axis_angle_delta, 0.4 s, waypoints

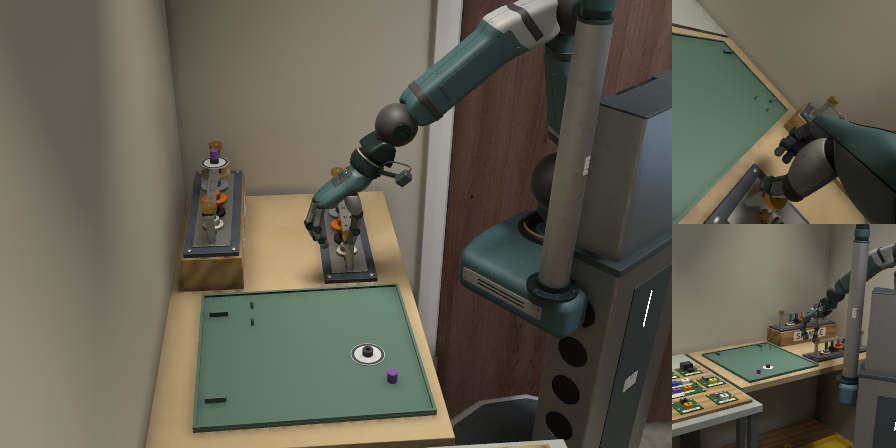R 266 392 889, 0 -1 -100, 49 87 -1, 34, tips 21 20 125, 24 69 125, 7 69 125. Base. Camera -689 1231 1641, 65 -57 -49, -66 -75 0

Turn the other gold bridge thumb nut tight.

position: 2.2 -1.0 0.0; rotation: 0.16 -0.04 -0.99 3.1; gripper: 2.5; thumb: -0.8 0.9 -0.2; index: 0.0 -0.1 0.0; middle: 0.0 0.0 0.0
base: 0.0 0.0 0.0
